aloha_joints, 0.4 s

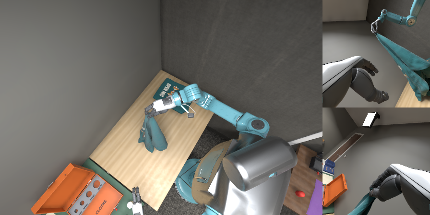R joints 70 13 -28 110 52 -77 15, 490 6 688, 41 48 -78, 50 59 63, 0, tips 14 35 125, 21 48 125, 4 52 126. L joints -52 79 14 106 26 41 34, 369 342 350, 56 -52 -65, -47 44 -76, 62, tips 15 -9 125, 21 -85 126, 4 -86 125. Torso joints 500. Base. Camera 279 205 1385, 25 -34 -91, -83 -55 -2
[-0.916, 1.381, 0.240, 1.854, 0.458, 0.717, 0.585, 0.64, 0.015, -0.009, 0.125, 0.021, -0.085, 0.126, 0.004, -0.086, 0.125, 1.222, 0.230, -0.484, 1.915, 0.906, -1.347, 0.263, 0.00, 0.014, 0.035, 0.125, 0.021, 0.048, 0.125, 0.004, 0.052, 0.126, 0.500, 0.000, 0.000, 0.000]

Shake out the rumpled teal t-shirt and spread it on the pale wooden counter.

[-0.903, 1.324, 0.285, 1.852, 0.366, 0.722, 0.666, 0.64, 0.015, -0.009, 0.125, 0.021, -0.085, 0.126, 0.004, -0.085, 0.125, 1.413, 0.224, -0.489, 1.812, 0.945, -1.308, 0.315, 0.00, 0.021, 0.079, 0.100, 0.018, 0.021, 0.109, 0.005, 0.037, 0.117, 0.501, 0.000, 0.000, 0.000]
